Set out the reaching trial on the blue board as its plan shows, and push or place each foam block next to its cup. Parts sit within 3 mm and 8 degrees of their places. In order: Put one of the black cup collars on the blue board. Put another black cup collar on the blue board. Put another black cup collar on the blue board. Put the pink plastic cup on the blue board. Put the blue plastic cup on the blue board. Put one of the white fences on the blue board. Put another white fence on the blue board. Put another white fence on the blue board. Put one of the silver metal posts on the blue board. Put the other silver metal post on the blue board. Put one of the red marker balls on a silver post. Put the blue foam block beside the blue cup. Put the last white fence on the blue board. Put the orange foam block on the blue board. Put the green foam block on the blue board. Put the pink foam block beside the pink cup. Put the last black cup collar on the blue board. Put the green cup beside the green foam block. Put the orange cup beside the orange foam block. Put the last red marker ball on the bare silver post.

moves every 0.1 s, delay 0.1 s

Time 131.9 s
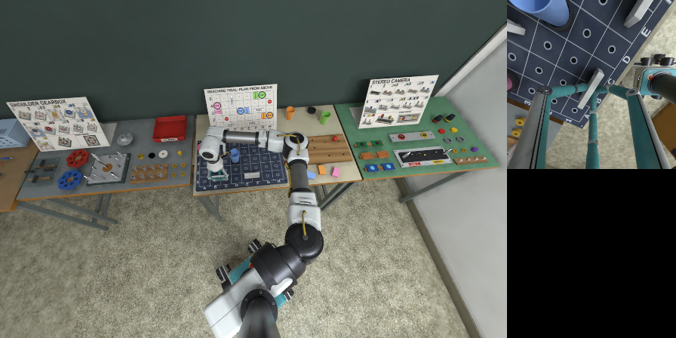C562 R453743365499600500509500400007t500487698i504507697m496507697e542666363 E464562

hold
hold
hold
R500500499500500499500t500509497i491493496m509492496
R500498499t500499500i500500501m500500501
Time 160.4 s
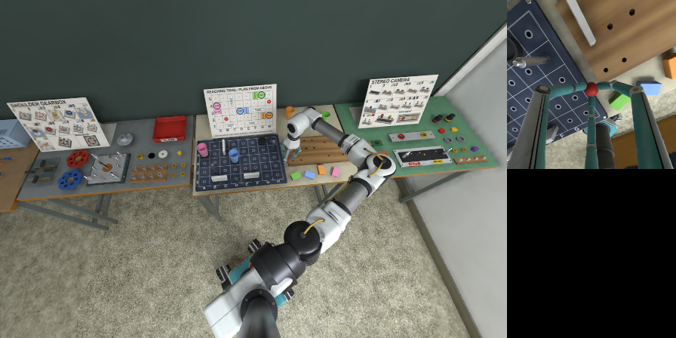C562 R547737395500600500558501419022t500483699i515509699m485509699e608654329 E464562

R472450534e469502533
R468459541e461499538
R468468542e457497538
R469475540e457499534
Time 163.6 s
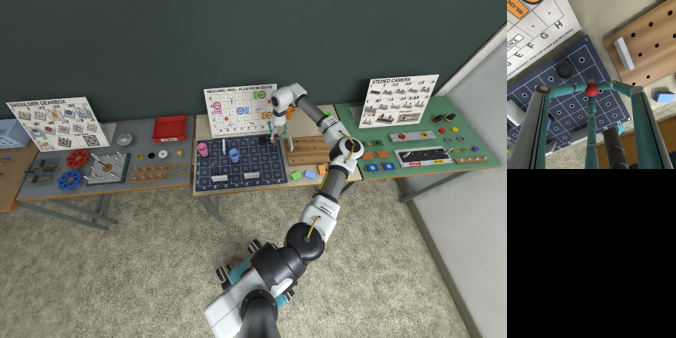C562 R530724418500600500558500419021t500483698i515509699m486509698e587655348 E464562

R501501499t500505499i492495498m508496498
R500499499t500499500i500499500m500500501
R500498499t500499500i501500500m499500500
Rt500499500i501501500m499501500
Rt500498500i501501500m498501500
R500498498t500497500i502501500m498501500
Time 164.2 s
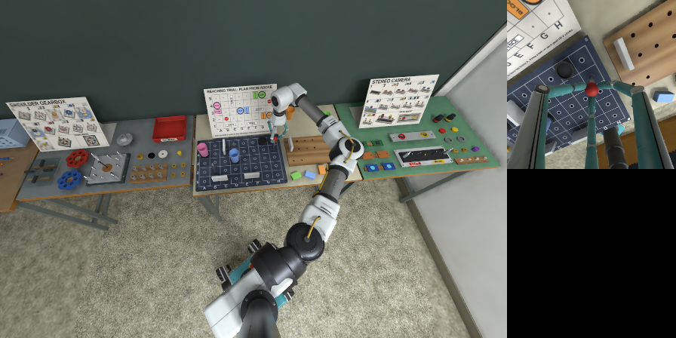C562 R530724418500600500558500419026t500481698i517511699m484510699e587655348 E464562

R500497498t500491500i508504500m492505500
R500494498t500486501i512507500m487507500
R501487498t500483501i515508500m484508500
R504477497t500483500i515509500m485508500
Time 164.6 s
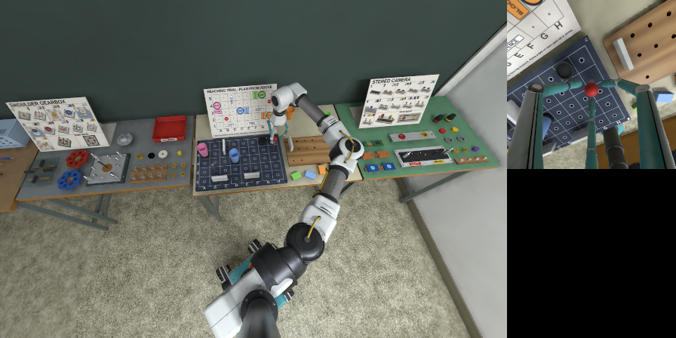C562 R530723418500600500558500419050t500468699i527516699m473516699e587655348 E464562

R515476495t500489500i511506500m490506500
R533484491t500494500
R549498485
R560509479
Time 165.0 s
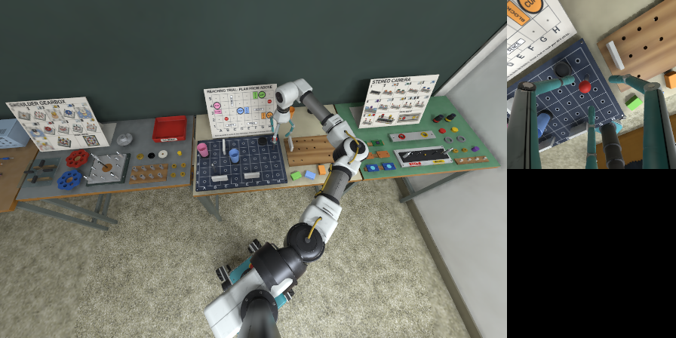C562 R536718416500600500558500419079t500454699i540523699m460523699e590654346 E464562

R562515472
R560518467
R556519460
R552519455
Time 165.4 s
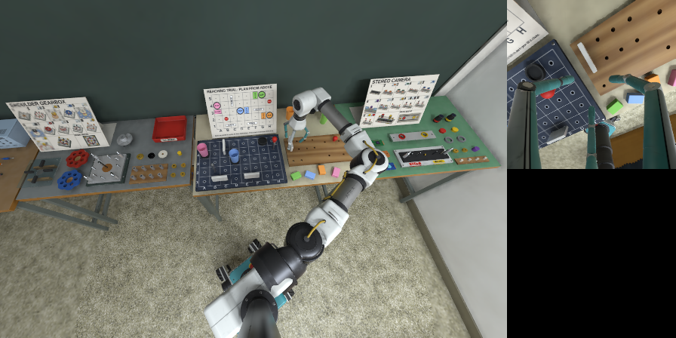C562 R555723408500600501558501419079t500454699i540523699m460523699e603654335 E464562

R547519449
R542519444499501500500
R535519441
R529518440e528491447
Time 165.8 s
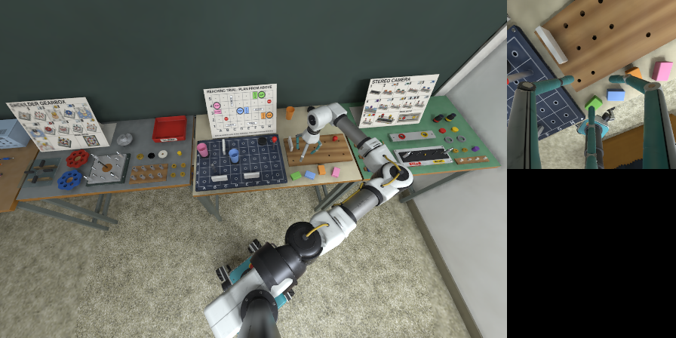C562 R570730392500600500558500418079t500454699i540523699m460523699e616651318 E464562

R522516442e523493451
R516515447
R511516457
R507519469
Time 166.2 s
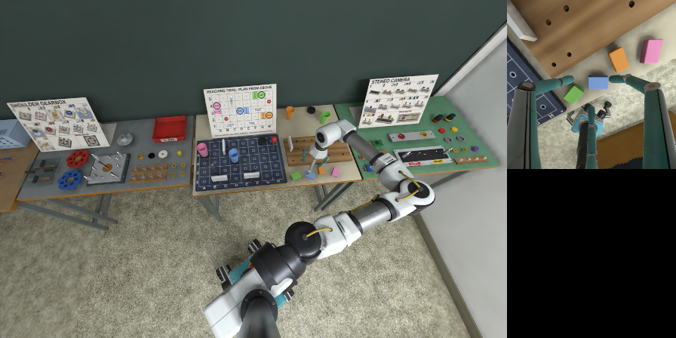C562 R577736375500600500557500418079t500454699i540523699m460523699e624649302 E464562

R504519481
R502516490
R500511496
hold
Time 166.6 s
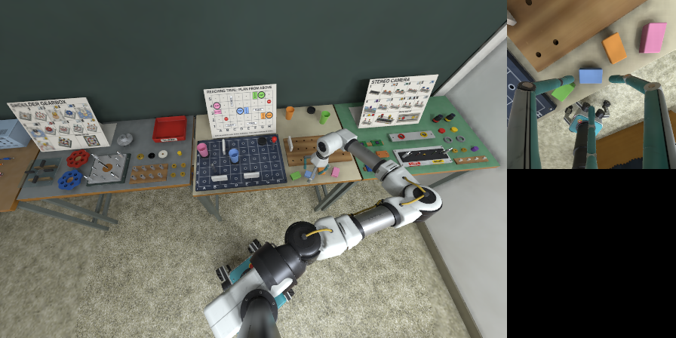C562 R579742369500600500557500418079t500454699i540523699m460523699e626647296 E464562

hold
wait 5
R498499499
hold
hold
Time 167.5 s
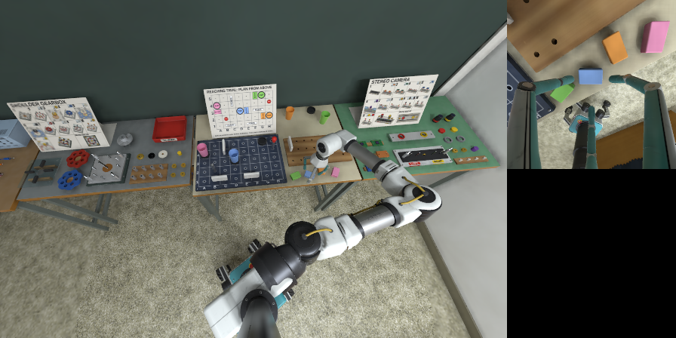C562 R579743369500600500557500418079t500454699i540523699m460523699e626647297 E464562

hold
R500498499
hold
R500499499
R499501499
R499505499
R499511499
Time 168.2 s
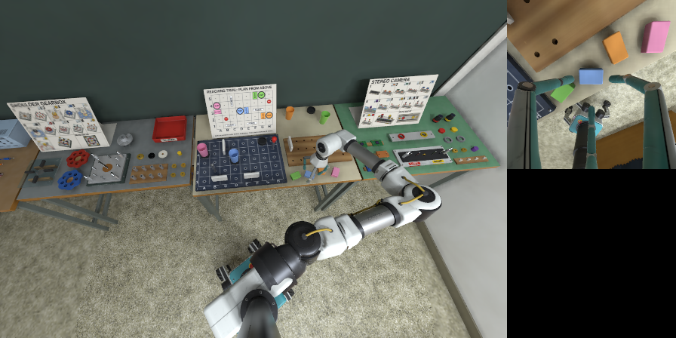C562 R579743369500600500557500418079t500454699i540523699m460523699e626647297 E464562

R500517499
R500519499
R500518499e498505506
R500514499
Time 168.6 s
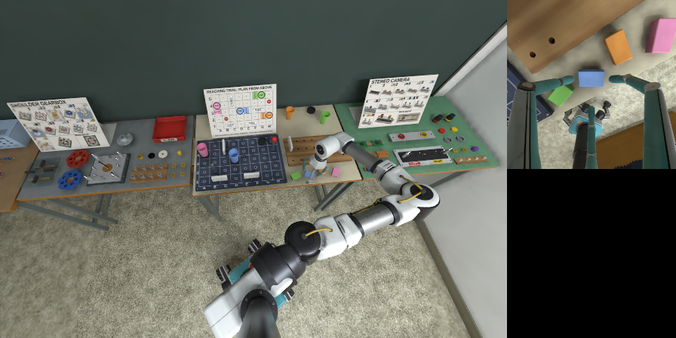C562 R579748369500600500557500418079t500454699i540523699m460523699e625648298 E464562

R499510499
hold
hold
hold
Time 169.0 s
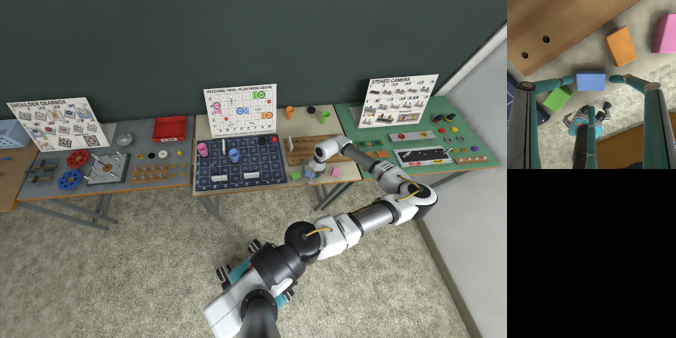C562 R579752369500600500557500418079t500454699i540523699m460523699e625649299 E464562

hold
Rt500503500i498499500m502498500
Rt500508500i493496500m507496500
Rt500502500i498499500m502499500
Rt500506499i492495499m508496499
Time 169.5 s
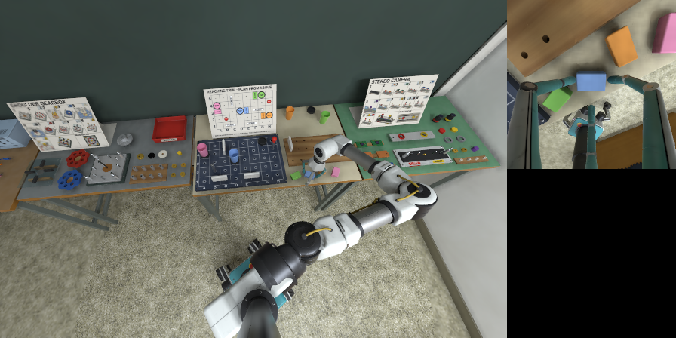C562 R579752369500600500557500418069t500459699i536521699m464521699e625649299 E464562

Rt500504500i497498500m503498500
Ri496498501m504498501
Rt500501500i498498500m501499500
Rt500505499i492494499m507496499
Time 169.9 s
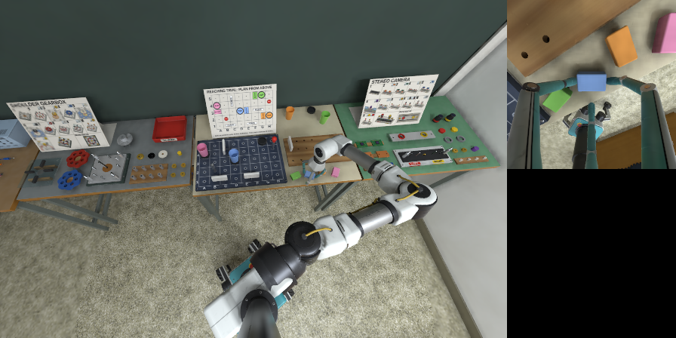C562 R579752369500600500557500418062t500462699i533520700m469518699e625649299 E464562

Rt500509498i487491497m512493497
Rt500510498i487491497m511494498
R500498499t500513498i487488497m509495498
R500494499t500511499i491488498m502498500
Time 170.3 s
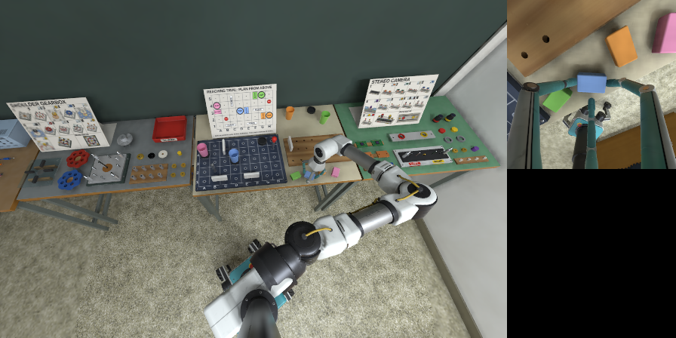C562 R579752369500600500557500418050t500463699i528521699m480512697e625649299 E464562

R500489499t500507500i495489499m497501501
R498483499500496500500t500505500i497489499m494504502
R497478499500492500500t500504500i498491499m493504502
R492473501500486500500t500504499i498494499m495503501
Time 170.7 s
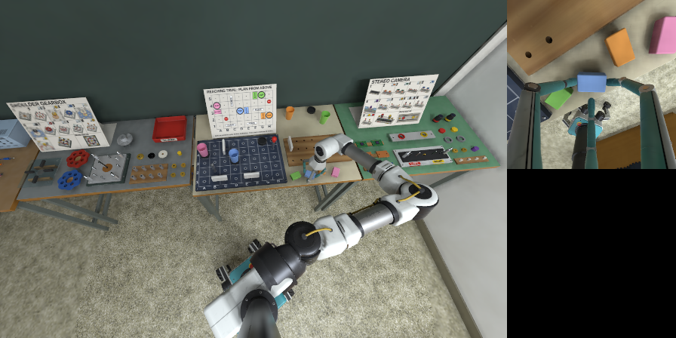C562 R578749369500600500559500419053t500463700i531520700m478513698e625648299 E464562

R487470503500482500500t500503499i498495499m496502500
R479470506500479500500i498496499m497502500
R471473508500477500500t500504500i496495499m499501500
R465478510500476500500t500508499i490491498m505497499e492508523
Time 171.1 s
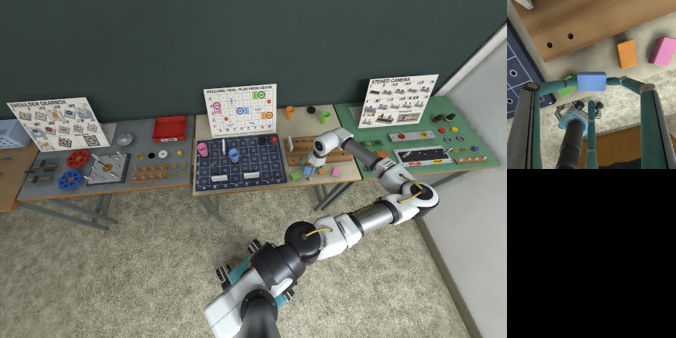C562 R574740371500600500573500432058t500463699i532520699m473516699e625648299 E464562

R461483511500475500500t500512498i485488497m511494498
R460489512500475500500t500511498m509495498
R459493512500475500500t500508499i491489498m502499500
R458495513500476500500t500506499i496490498m495503501
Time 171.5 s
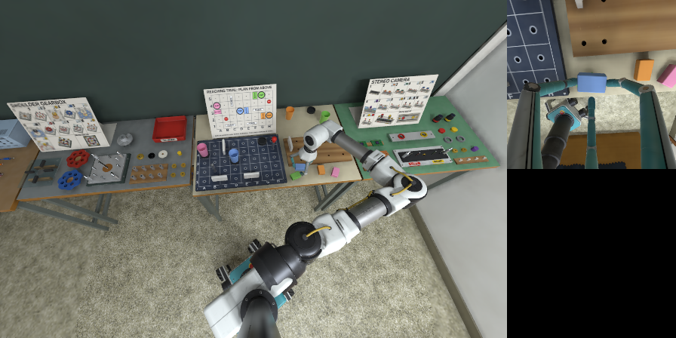C562 R562735375500600500589500455049t500464699i529521699m482510697e622650308 E464562

R458497512500476500500t500505500i498491499m493504502
R458498512500476500500t500504499i499493499m494503501
R458498512501475500500t500503500m496502501
R459498512501475500500i498496500m497502501
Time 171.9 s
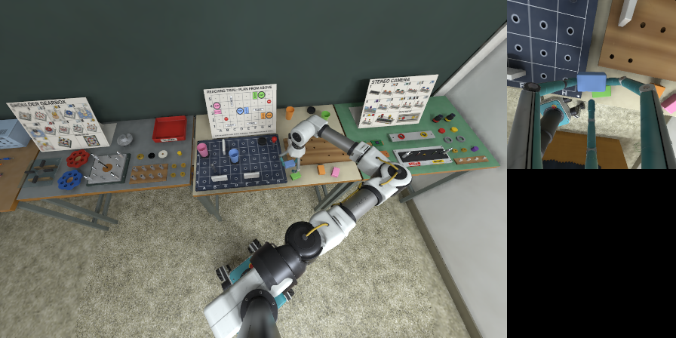C562 R549735379500600499598500480056t500463699i532519700m475514699e616652319 E464562

R459499512501475500500i496495499m498501500
R458499512500476501500t500505499i494494499m501500500
R458499512500476501500i494494499
R458498512500476500500t500505499m502499500
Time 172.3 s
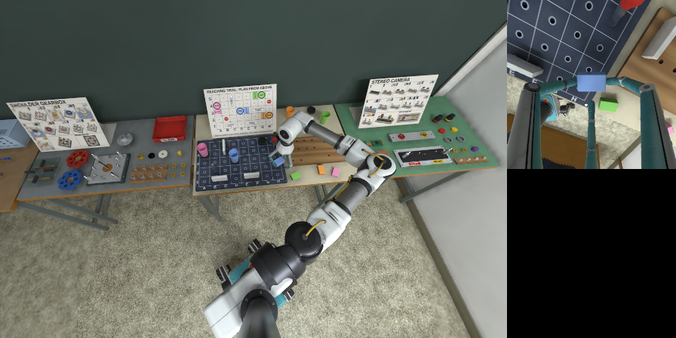C562 R536735384500600500600500508057t500463700i532519700m474515699e608654329 E464562

R459498512501475500500m500499500
R458498512501475500500t500504500i496494499m499500500
R458498512501475500500t500503500i497495499m498501500
R458498512500476500500i497496499e467504526
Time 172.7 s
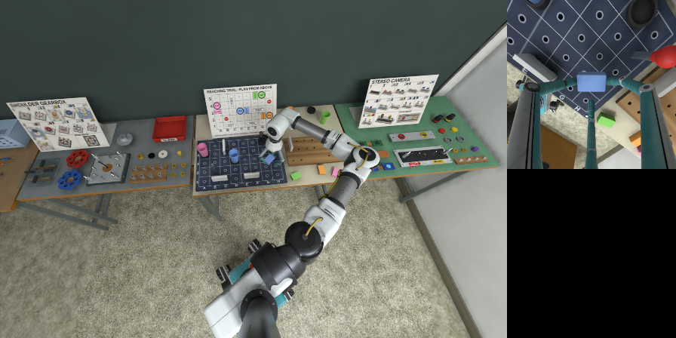C562 R523735388500600500594500535057t500463700i532520700m474515699e599657339 E464562

R459499512500476500500t500503499i498496499m498501500e466502525
R459499512500476500500t500504499i496495499m500501500
R459499511501475500500t500505499i493493499m503499500
R459500511501475501500t500508499i489490498m507496499
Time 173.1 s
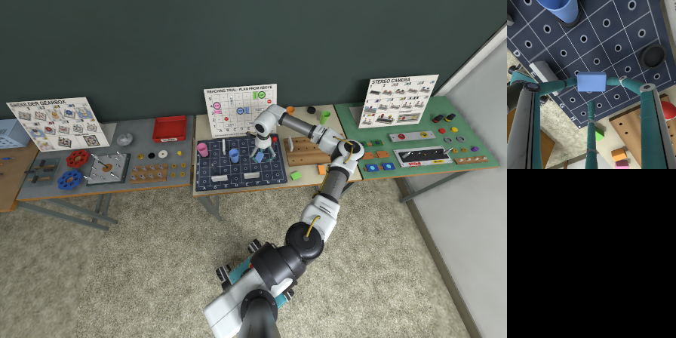C562 R510735392500600499581500559058t500463699i532520700m473516699e588657347 E464562

R459501512501475501500t500509498i488490497m507495498
R461504512501477501500t500508499i492491498m503498499
R463508510501478500500t500506499i495492498m498501500
R470512508501480500500t500504500i498492499m495503501
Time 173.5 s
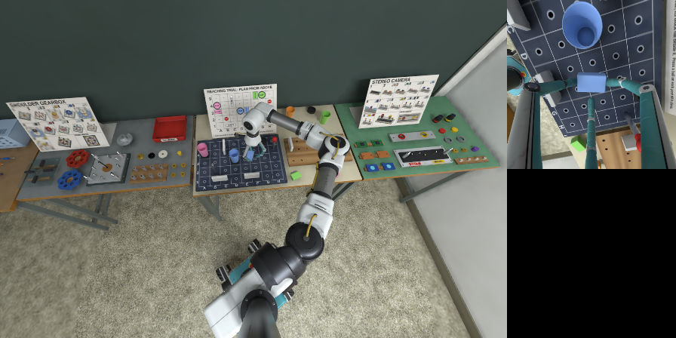C562 R497736396500600500562500578051t500463699i530520699m479512698e577659353 E464562

R476515506500482500500t500503500i498494499m495503501
R485517503500486500500i498495500m496502501
R491517501500489500500m497502501
R496514500501493500500t500506499i495494499m501500500
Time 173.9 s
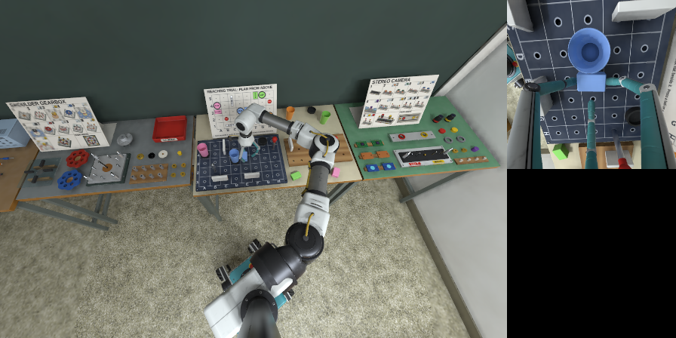C562 R490741399500600499546500589057t500463700i532520700m473515699e569661357 E464562

R499510499i493493498m503499499
R500506499
Rt500505499i494493499m500499500
Rt500504499i496494499m498500500
